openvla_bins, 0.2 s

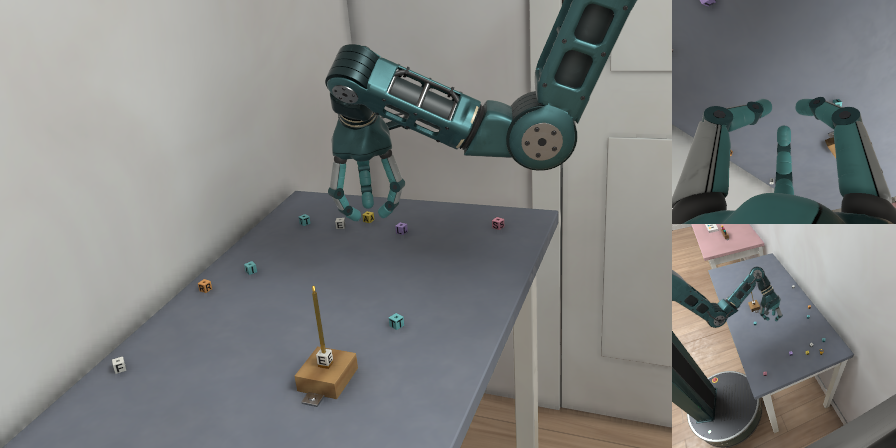R 52 -27 1212, 12 90 42, 2 42 -91, 34, tips 0 -25 152, 22 12 152, -22 12 152. Camera 644, -12 -89 -43

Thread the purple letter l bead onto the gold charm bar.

143 119 169 135 171 148 57 128 128 128 128 128 128 128 128 128
